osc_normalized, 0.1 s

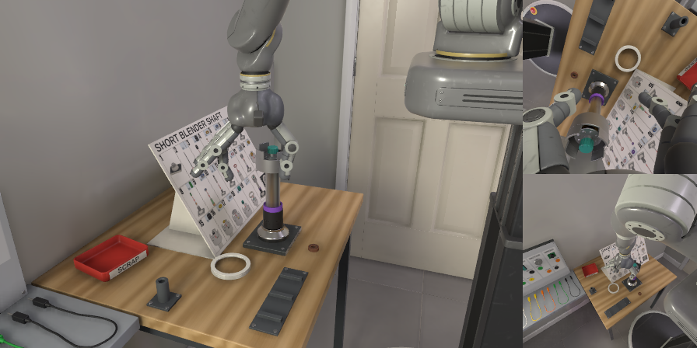R 445 124 1000, 0 0 -100, 93 37 0, 95, tips 0 -59 176, 30 124 158, 0 59 179, -30 125 157. Base. Camera 142 885 1326, 33 -86 -38, -94 -35 -1

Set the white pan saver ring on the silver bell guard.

[0.028, 0.059, -0.124, -0.008, -0.004, 0.165, -0.34, 0.000, 0.000, 0.000, 0.000, 0.000, 0.000, 0.000, 0.000, 0.000, 0.000, 0.000, 0.000, 0.000, 0.000, 0.000]
